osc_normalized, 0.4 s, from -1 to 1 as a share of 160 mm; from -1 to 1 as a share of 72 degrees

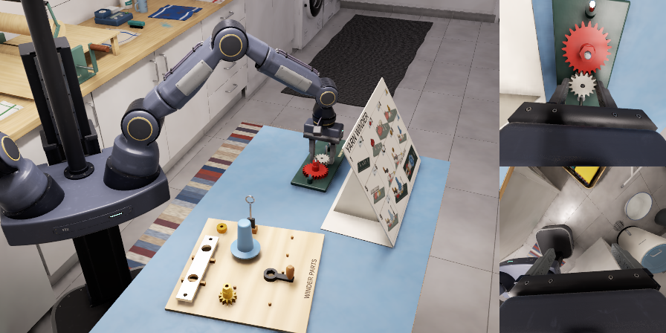R 375 -424 1169, 0 0 -100, 0 -100 0, 110. L 232 697 895, 0 0 -100, -75 -66 0, 51. Base. Camera 1341 -19 1768, -76 32 -57, 41 91 -4

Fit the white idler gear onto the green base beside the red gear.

[0.000, -0.002, -0.001, 0.000, 0.000, 0.000, -1.00, -0.001, -0.004, -0.023, 0.000, 0.000, 0.000, -0.17, 0.000, 0.000, 0.000]
